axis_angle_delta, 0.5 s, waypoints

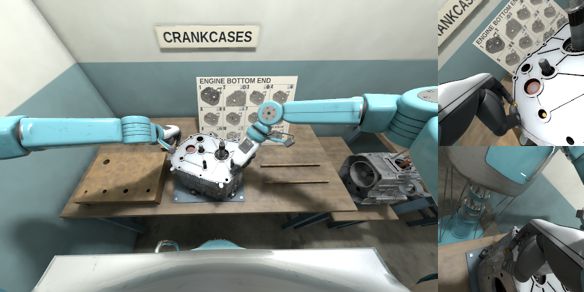R 378 -85 182, 0 -1 -100, -58 81 -1, 0, tips 17 34 106, 19 55 108, 6 44 66. L 484 163 183, 0 0 -100, -97 26 0, 1, tips 18 -34 107, 19 -55 109, 7 -44 67. Base. Camera 124 -1 653, 61 -1 -79, -2 -100 0

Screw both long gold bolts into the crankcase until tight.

right position: 0.3 -0.2 -0.1; rotation: 0.01 0.00 -1.00 38.5; gripper: 0.0; thumb: 0.1 0.6 -0.3; index: 0.1 -0.7 -0.4; middle: 0.0 0.1 0.0
left position: 0.1 -0.3 -0.1; rotation: -0.01 0.00 -1.00 37.7; gripper: 0.0; thumb: 0.1 -0.9 -0.5; index: 0.2 1.0 -0.6; middle: 0.0 -0.1 -0.2
base: 0.0 0.0 0.0
